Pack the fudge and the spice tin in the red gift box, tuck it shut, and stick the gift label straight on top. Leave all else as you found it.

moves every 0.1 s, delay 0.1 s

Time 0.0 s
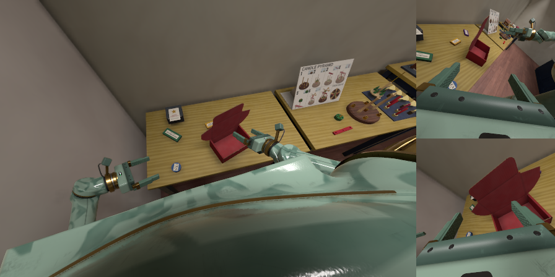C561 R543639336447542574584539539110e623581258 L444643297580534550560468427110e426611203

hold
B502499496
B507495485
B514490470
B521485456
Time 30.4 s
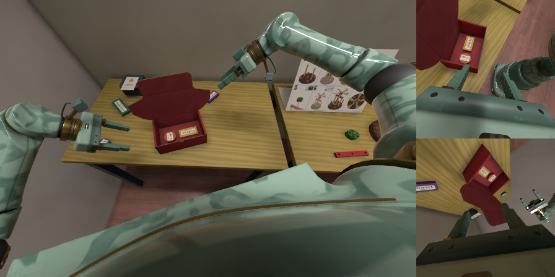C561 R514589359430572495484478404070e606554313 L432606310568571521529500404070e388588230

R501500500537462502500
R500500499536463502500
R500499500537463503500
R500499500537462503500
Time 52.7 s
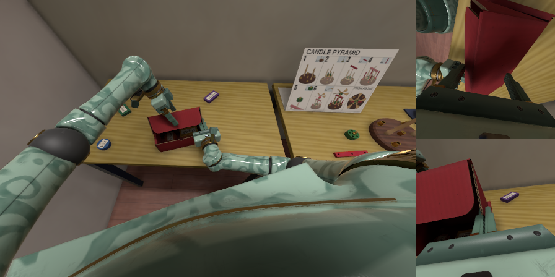C561 R492634350472511595596499528002e575607281 L466622346535593492474518595088e422571282

L499504504507500502492
L498503504506500502500
R499499498501499502516 L498503504505500502494
R500499497 L499502503504500501500
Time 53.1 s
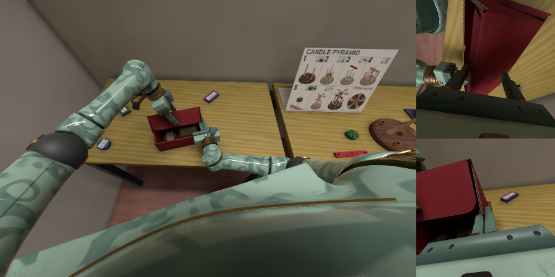C561 R492634350472511595596499528002e575607281 L465623348533595500474509596073e420572281

R502500494500499501500 L499502502503500501496
R506498481500498500500 L499501502
R510496467500495500500 L499502501502499501497
R512495459501490500500 L500502499503500501500
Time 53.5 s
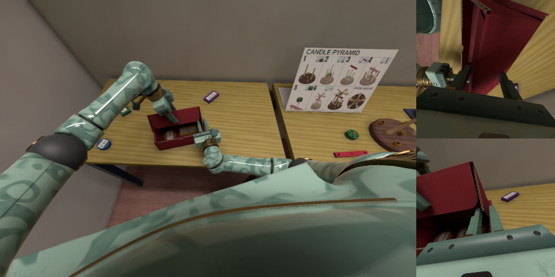C561 R493633346470511595595500530018e577607279 L465623349531595503474505596064e420573280

R513494461501487500500 L501504497505500501500
R516494476500487500500 L501508495509500503500
R518494494500489500500 L501512493513500504500
R519495502501490500500 L502514492516500504500
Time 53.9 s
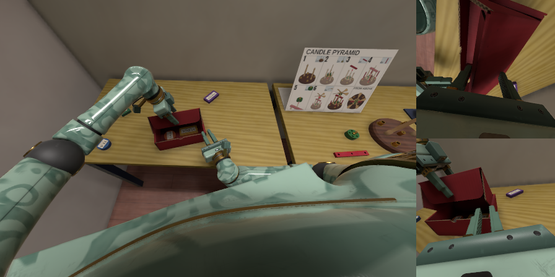C561 R499631331455511589589500545018e593603276 L465625348529595512473496596061e416576277

R518495503501492500500 L502516491517500504503
R511496501500495500500 L502516492516500504500
R504498500 L502515493514500504500
L501513495513500503497
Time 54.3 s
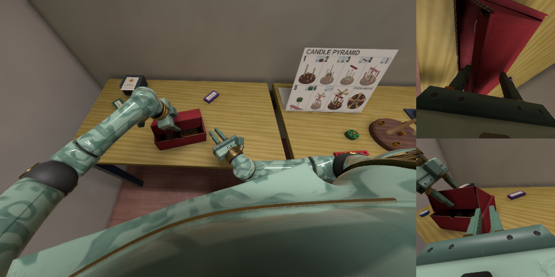C561 R506629332445511583583500555018e603595279 L466631345523591535474470592064e410584267

L501511496510500502500
L501508495499500500490
L501506493488500498514
L502506491482500496500
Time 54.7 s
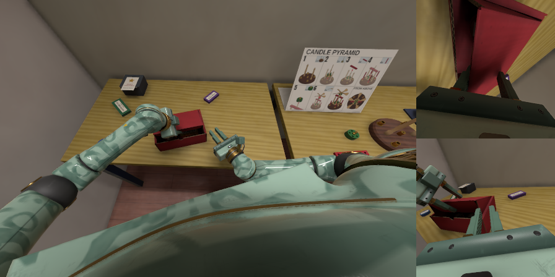C561 R506629332445511583583500556018e603595280 L467634344520586547476458587055e409589262

L503507489481500495535
L503504489485500496500
L503505489490500497505
L502509492
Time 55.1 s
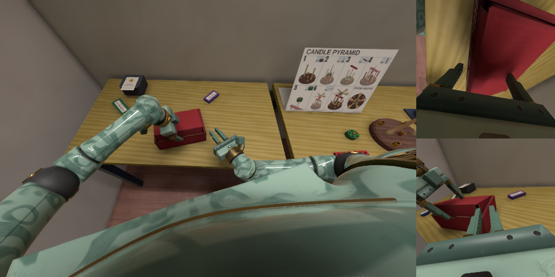C561 R506629332445511583583500555018e603595279 L468636339525593527474480594096e411586266

L501512495501500500500
L500514497503500501500
L500513498504500501500
L500509499
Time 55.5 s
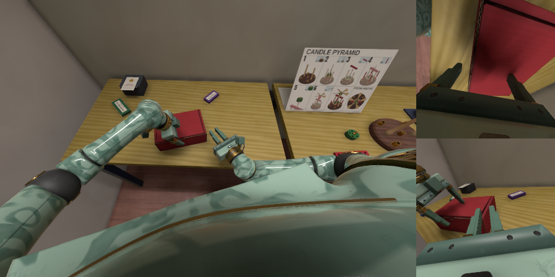C561 R506629332445511583583500555018e603595279 L468640337526593526474481595101e411588264

L500506499
L500506499
hold
hold
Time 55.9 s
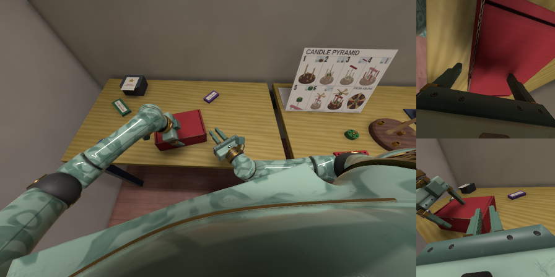C561 R506629332445511583583500555018e603595280 L468642338525592530474477594101e411589263

R500495500 L499501499
R500489500 L499495499e501500502
R499479500 L500484500498500500500
R499470500 L501472500
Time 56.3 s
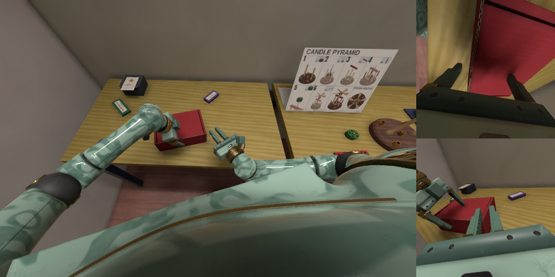C561 R506627332445511583583500555018e604594280 L468641337525593529474478594101e411589263

R500465500e508489508 L500463500
R500467500 L500461500
R500476500 L499462500
R500485499 L499467500
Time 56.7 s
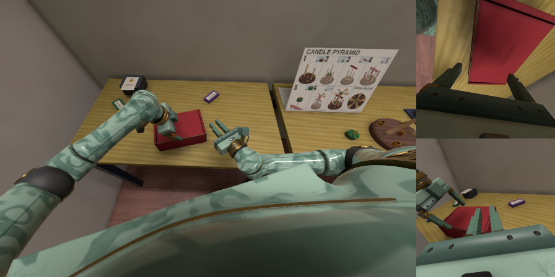C561 R506613332445511583583500555018e607590282 L469626337525593528474479594101e408584266

R500492499 L500476500
R500497500 L501485500
L500493500
hold
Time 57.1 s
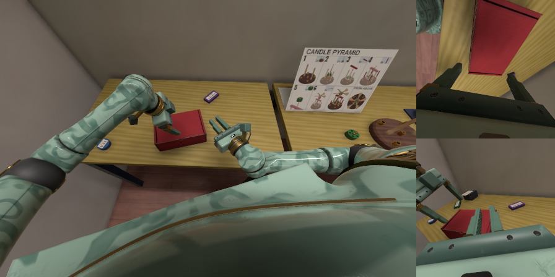C561 R506609332445511583583500555018e608589283 L468616337525593528474479594101e406579269

L500500499
hold
hold
L500500500
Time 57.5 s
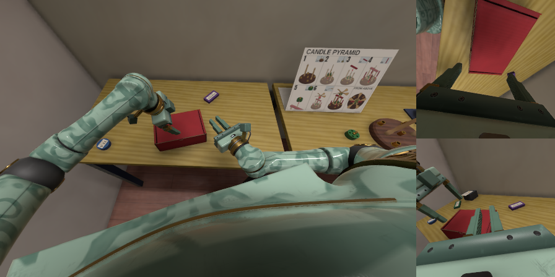C561 R506609332445511583583500555018e608589283 L468615337525593528474479594101e406579269

hold
R500500499 L500500501
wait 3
B501500501
B503502503
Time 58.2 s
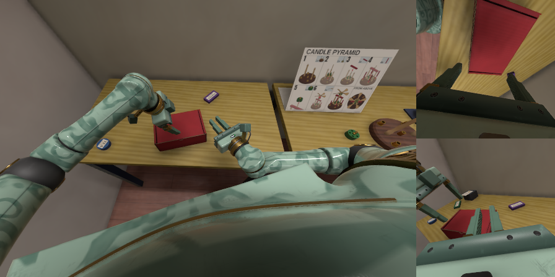C561 R506609332445511583583500555018e608590283 L468615337525593528474479594101e406579269

B506505506
B510507509
B514509512
B517511515
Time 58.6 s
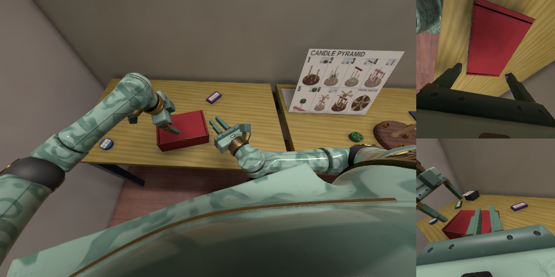C561 R506609332445510583583500555018e608590283 L468615337525593528474479594101e406579270

B519513517
B521515520
B524517522
B526519524
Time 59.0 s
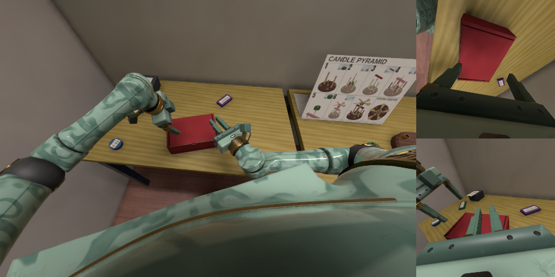C561 R506609332445510583583500555018e608590283 L468615337525593528474479594101e406579269

B527520525
B528521526
B530521527
B530521528
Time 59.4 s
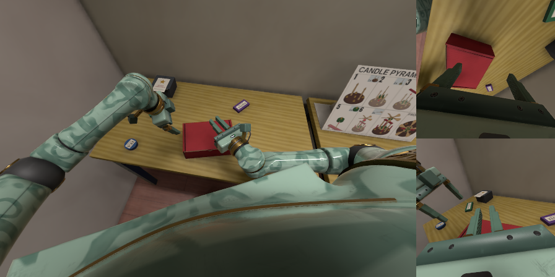C561 R506609332445511583583500555018e608590283 L468615337525593528474479594101e406579269

B530521528
B530522528
B529521527
B528520526
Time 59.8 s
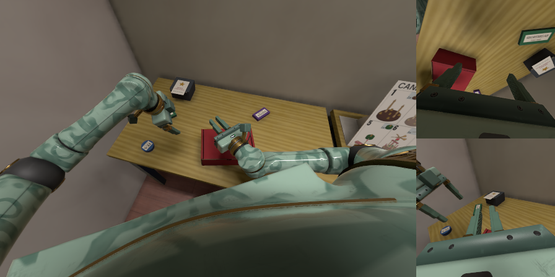C561 R506609332445511583583500555018e608590283 L468615337525593528474479594101e406579269

B527519525
B525518522
B523516520
B520514519
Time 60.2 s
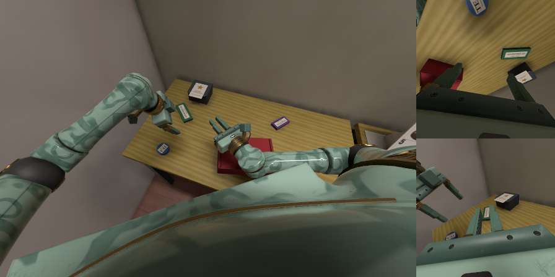C561 R506609331445511583583500555018e608590282 L468615337525593528474479594101e406579269

B518513517
B515511514
B512508511
B509506508
